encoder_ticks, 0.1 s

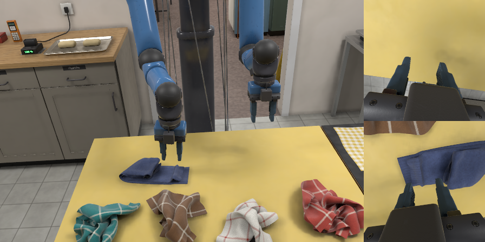R joints -14 23 78 -3 -101 19, 559 -106 883, 0 -5 -100, -10 -99 5, 41. L joints -2 6 114 0 -115 2, 468 200 951, 8 0 -100, -1 -100 0, 50. Torso joints 741. Base. Camera 1391 -22 1547, -84 -4 -54, 0 100 -7
1889,2307,2931,2019,899,2266,41,2020,2118,3341,2046,740,2069,50,741,0,0,2048

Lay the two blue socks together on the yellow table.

1883,2312,2911,2019,914,2273,37,2021,2118,3340,2047,740,2069,50,741,0,0,2048
